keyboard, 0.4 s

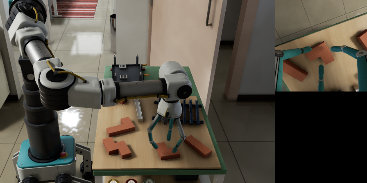R 122 778 873, 0 100 0, -68 0 74, 61, tips 0 -37 199, 32 19 199, -32 19 199. Camera 840, 1 53 85, 100 -2 0

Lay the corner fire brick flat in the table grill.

> d1 f20 s1
